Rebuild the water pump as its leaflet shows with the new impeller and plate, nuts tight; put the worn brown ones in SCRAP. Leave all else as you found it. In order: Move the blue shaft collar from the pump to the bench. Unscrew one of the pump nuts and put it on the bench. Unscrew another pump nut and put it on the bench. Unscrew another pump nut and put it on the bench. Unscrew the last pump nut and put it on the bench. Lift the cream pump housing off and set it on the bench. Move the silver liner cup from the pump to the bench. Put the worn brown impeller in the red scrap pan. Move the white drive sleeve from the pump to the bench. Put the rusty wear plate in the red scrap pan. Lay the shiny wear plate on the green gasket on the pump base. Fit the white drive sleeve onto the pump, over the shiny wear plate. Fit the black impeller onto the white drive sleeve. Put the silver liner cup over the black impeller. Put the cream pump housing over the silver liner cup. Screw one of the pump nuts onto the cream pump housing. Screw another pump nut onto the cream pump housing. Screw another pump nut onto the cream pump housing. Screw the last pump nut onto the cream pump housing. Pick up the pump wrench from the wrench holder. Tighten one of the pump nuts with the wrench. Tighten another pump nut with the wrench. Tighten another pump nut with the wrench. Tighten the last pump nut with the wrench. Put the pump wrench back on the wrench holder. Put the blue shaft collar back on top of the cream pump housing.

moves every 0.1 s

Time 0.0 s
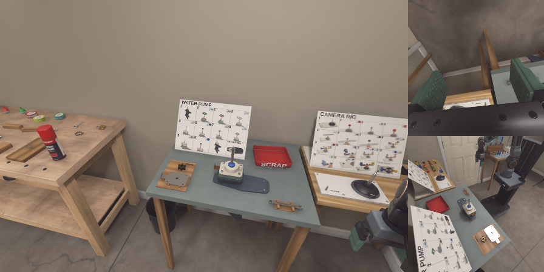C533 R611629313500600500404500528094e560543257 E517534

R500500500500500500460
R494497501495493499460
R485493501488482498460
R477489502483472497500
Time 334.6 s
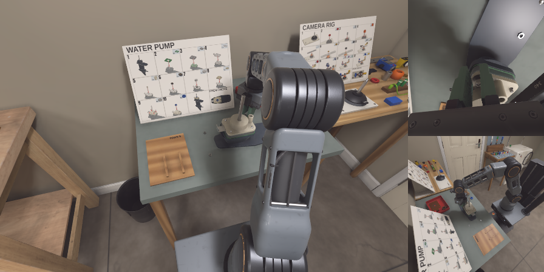C548 R542624389498600497580500439015e537547310 E486549

R495500503501454501500
R496500502501467501485
R498500500501483501500
R500500500
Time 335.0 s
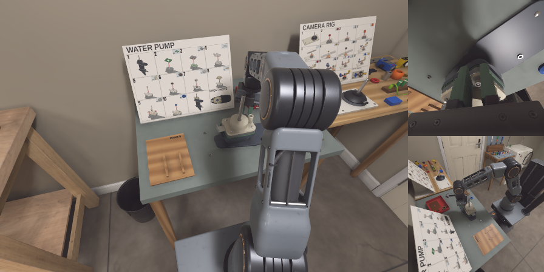C548 R541624389498600497597502475015e537547311 E486549

hold
R500500500500500500500
R500500500
R500500500500504500500
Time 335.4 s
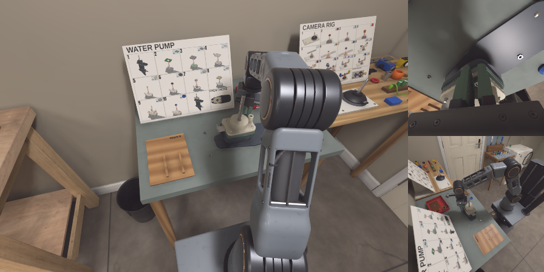C548 R541624389498600497597502475009e537547311 E486549

R503500499499524499500
R505500497499545499500
R505500495499556498500
R505500495499556498500
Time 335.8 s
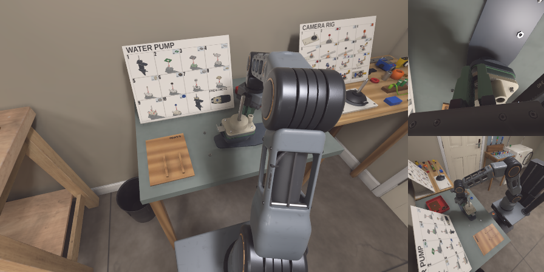C548 R543624388498600498563500422009e537547310 E486549

R503500495498546499500
R501500497498533499510
R500500498499517499506
hold
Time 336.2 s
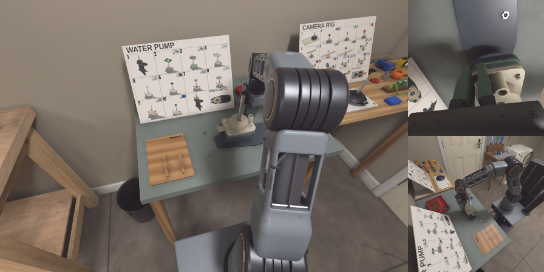C548 R544624387498600498527498404009e537546309 E486549

hold
hold
hold
R500500500500496501500
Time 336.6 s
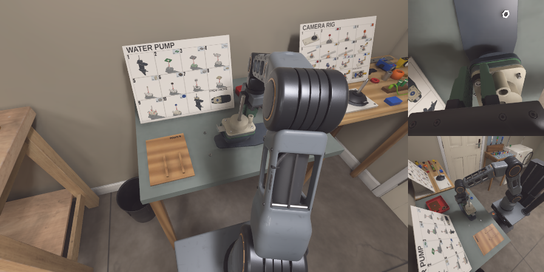C548 R543624387498600497528498404015e537546309 E486549

R499500503500476501500
R498500505501455501500
R496500506501443501500
R495500505502444502500
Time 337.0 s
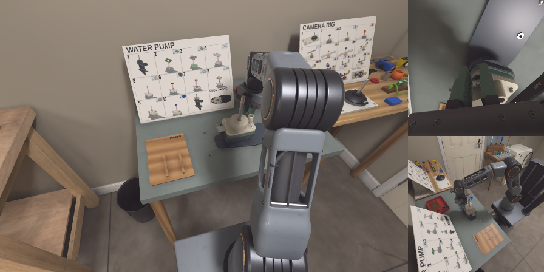C548 R542624389498600497580500440015e537547311 E486549

R495500503501454502500
R496500501501468501485
R498500501501483500500
R499500500500494500500
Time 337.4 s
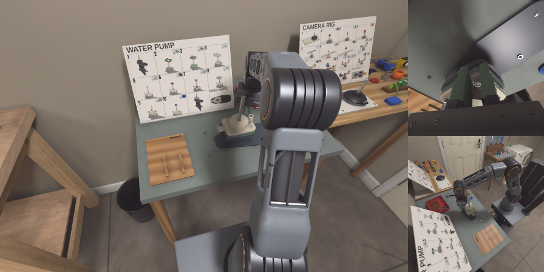C548 R541624389498600498597501475011e537547311 E486549

hold
hold
hold
R501500500500504500500
R503500499500524499500
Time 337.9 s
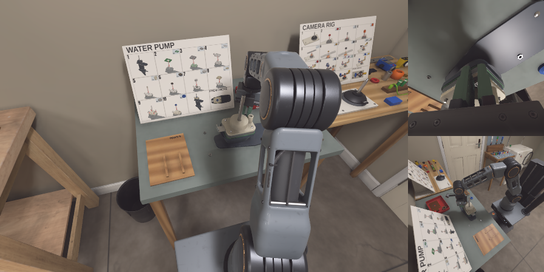C548 R541624389498600497596501474009e537548311 E486549

R505500497499545499500
R505499495499556499500
R505499495498557498500
R503499495498546499500
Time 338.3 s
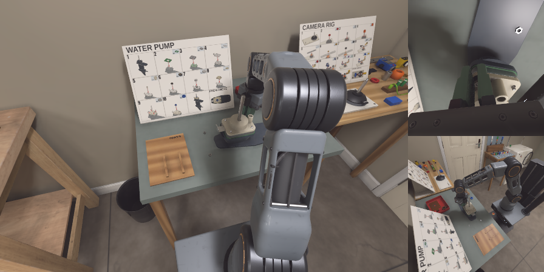C548 R543624388498600498555499416009e537547310 E486549

R501499497499532499510
R500499498499517499506
hold
hold
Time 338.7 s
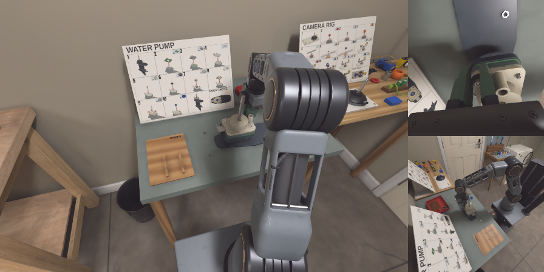C548 R544624387498600497527498404015e537546309 E486549

R500500501500496500500
R499501503501476501500
R497501505501455502500
R496500505501443502500
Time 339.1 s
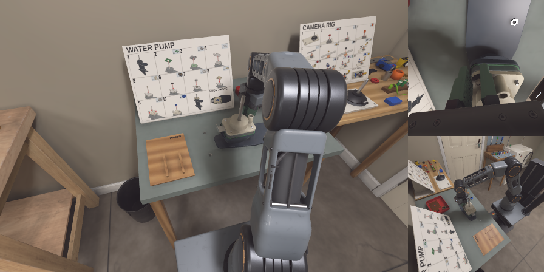C548 R543624388498600497557499418015e537547310 E486549

R495500505501443501500
R495500503501454501500
R496500502501468501485
R498500501501483501500
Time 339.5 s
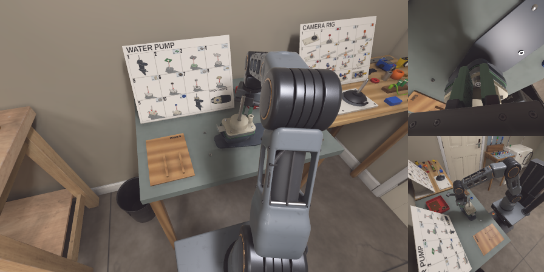C548 R541624389498600497596501470015e537548311 E486549

hold
hold
R500499500500500500500
hold
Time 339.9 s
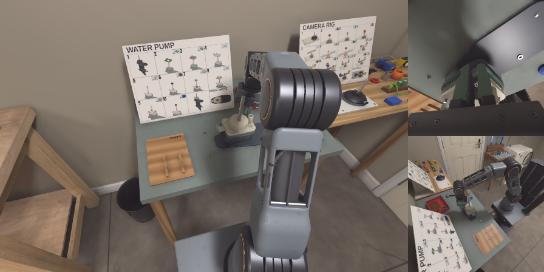C548 R541624389498600497597501476009e537547311 E486549

R501499500500504500500
R503500498499524499500
R505500497499545499500
R505499495499556499500
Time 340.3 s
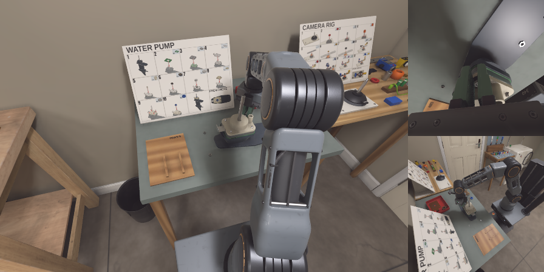C548 R542624389498600498578500437009e537547311 E486549

R505499495498557498500
R503499495498546499500
R501499497499532499500
R500499498499517499500
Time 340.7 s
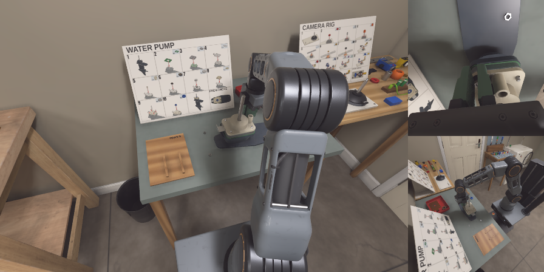C548 R544624387498600497529498404009e537546309 E486549

hold
R499499500500501500500
hold
hold
R499499501500499501510
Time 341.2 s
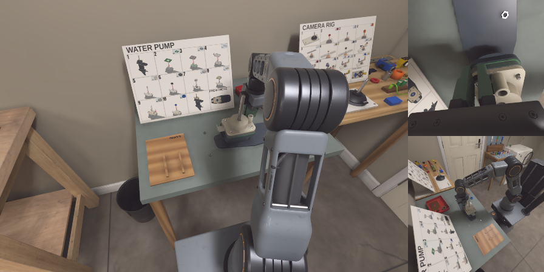C548 R544624387498600497527498404009e537546309 E486549

R499499501500499501506
hold
hold
R500500500
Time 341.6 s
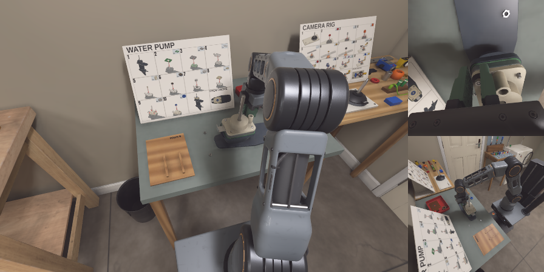C548 R544624387498600497527498404015e538546309 E486549

hold
R500501500500496500500
R498500502500476500500
R497500505501455501500
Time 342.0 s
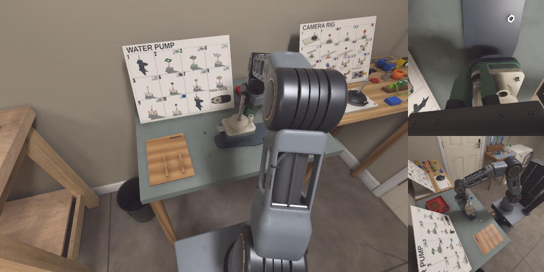C548 R543624387498600497548498412015e537546309 E486549

R496500506501444501500
R495500505501443502500
R495500503501454502500
R497500502501468501485
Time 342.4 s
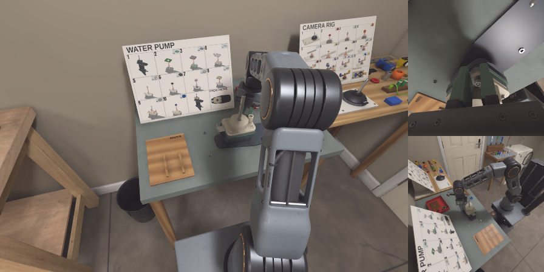C548 R541624389498600497594501466015e537548311 E486549

R498500501501483500500
hold
hold
R501500499500504500500
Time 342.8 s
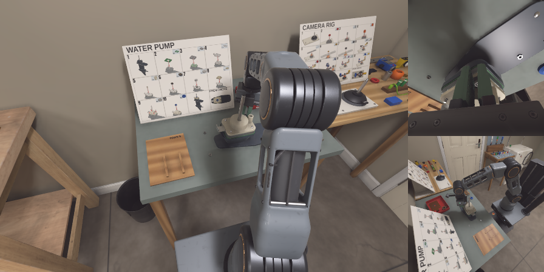C548 R541624389498600497597501475009e537548311 E486549

R503500498500524500500
R505500497499545499500
R505500495498556499500
R504500494498557498500
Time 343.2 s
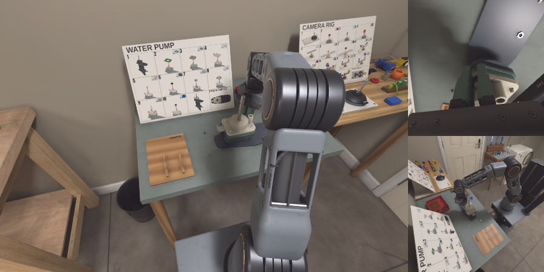C548 R543624388498600498563500422009e537547310 E486549

R503500495498546499500
R501500496499532499510
R500500498499517499506
hold
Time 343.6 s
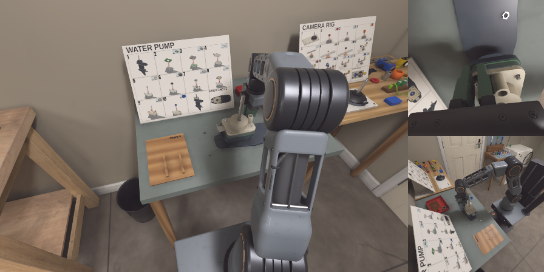C548 R544624387498600497527498404009e537546309 E486549

hold
hold
hold
R500500501500496501500
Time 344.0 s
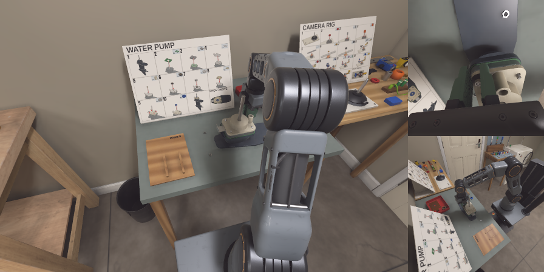C548 R544624387498600497528498404015e537546309 E486549

R499500503501476501500
R498500505501455501500
R496500505501444501500
R495500505501444502500
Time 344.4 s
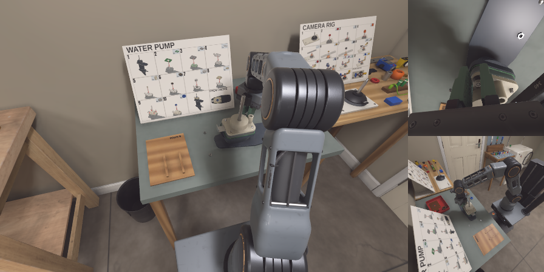C548 R542624389498600497579500439015e537547310 E486549

R495500503501454502500
R496500502501467501485
R498500501501483500500
R499500500501494500500
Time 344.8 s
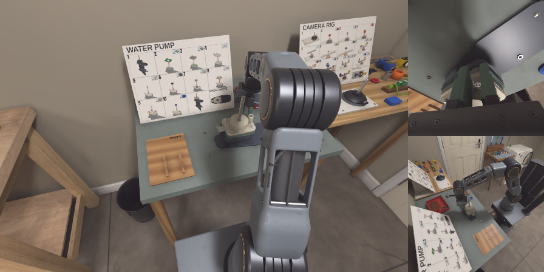C548 R541624389498600497597501475015e537548311 E486549

hold
hold
hold
R501499500499504500500
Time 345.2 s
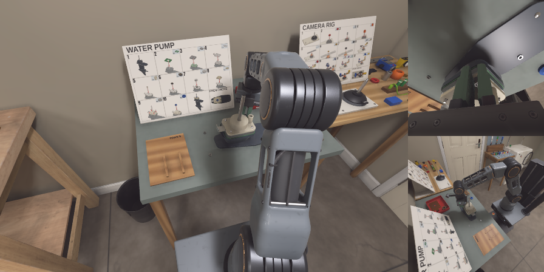C548 R541624389498600498597501475009e537547311 E486549

R503499499499524499500
R505499497499546499500
R506499496499557499500
R505499495498556498500
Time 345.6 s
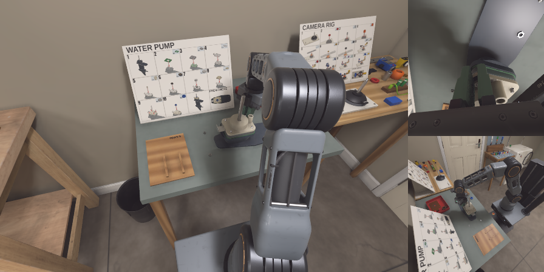C548 R543625388497600498563500422009e537547310 E486549

R503499495498545498500
R501499497499532499510
R500499498500518500506
R500499500
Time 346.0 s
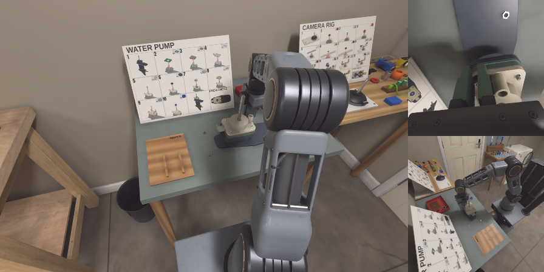C548 R544625387498600498527498404009e537546309 E486549

hold
hold
hold
R500500500500496500500
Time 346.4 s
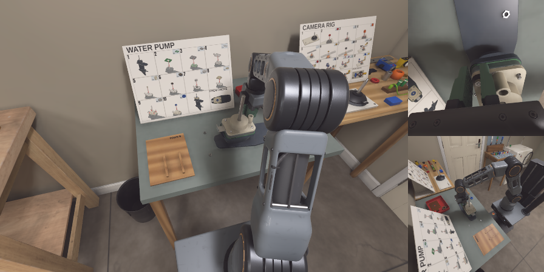C548 R544624387498600498528498404015e538546309 E486549

R498500502500476500500
R497501505501454501500
R496501506501443502500
R495500505501444502500
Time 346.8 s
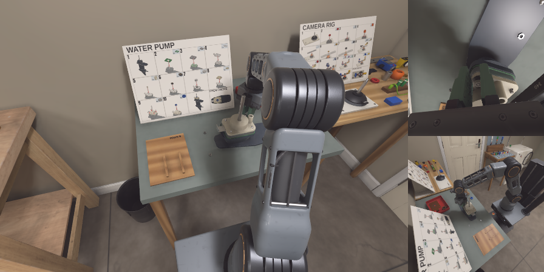C548 R542624389498600497580500439015e537547310 E486549

R495500503501454501500
R496500501501468501485
R498500501501483500500
hold
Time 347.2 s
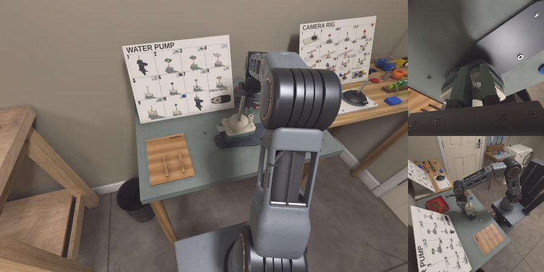C548 R541624389498600498597501476015e537547311 E486549

R500500500500499500500
hold
hold
R501500499500504500500
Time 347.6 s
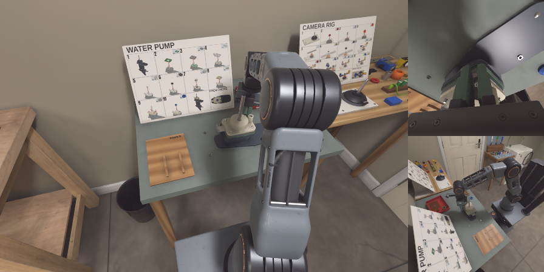C548 R541624389498600497597501475009e537548311 E486549

R503500498499524499500
R505500497499546499500
R505499495498557499500
R504499494498556499500
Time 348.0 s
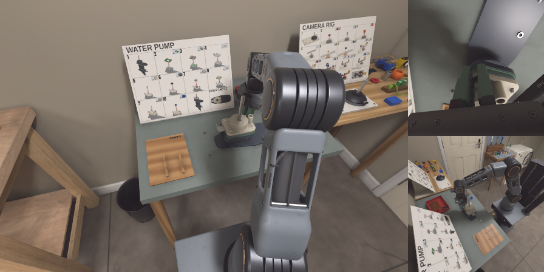C548 R543625388498600497563500422009e537547310 E486549

R503499495498545499500
R501499496499532499510
R500499498499517499506
hold
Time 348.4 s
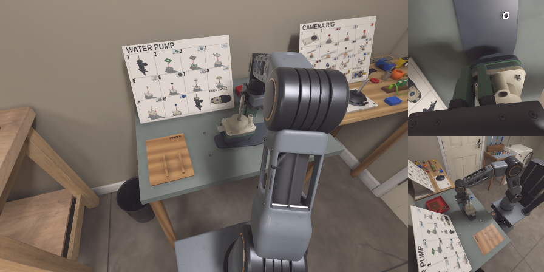C548 R544625387498600497527498404009e537546309 E486549

R499499500500501500500
hold
R500500500
R500500501500495500500
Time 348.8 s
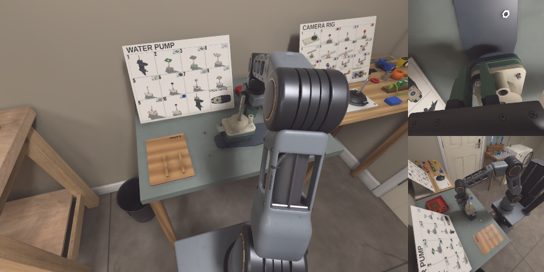C548 R544624387498600498528498404015e537546309 E486549

R499500503500476501500
R497500505501455501500
R496501506501444501500
R495500505501443501500
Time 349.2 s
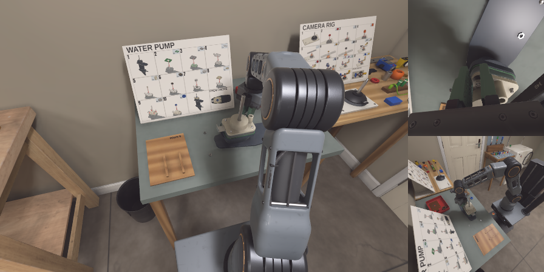C548 R542624389498600497579500439015e537547310 E486549

R495500503501454501500
R496500501501468501485
R498500500500483501500
hold
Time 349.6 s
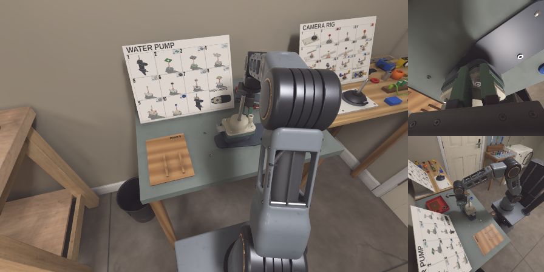C548 R541624389498600497597501476015e537548311 E486549

hold
hold
hold
R501500500500504500500
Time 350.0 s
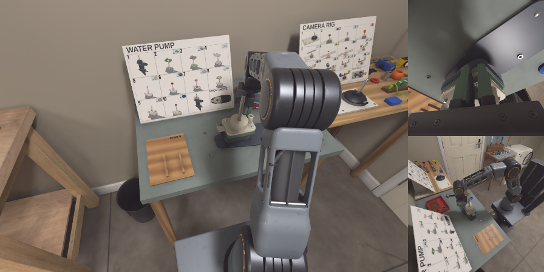C548 R541624389498600497597501475009e537548311 E486549

R503500499500523499500
R505500498499545499500
R506500496499557498500
R505500495499557498500
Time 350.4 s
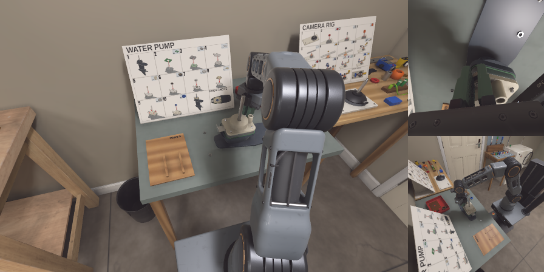C548 R543624388498600498563499422009e537547310 E486549

R503500496499546499500
R502500497499532499500
R501500499499517499500
R500500500
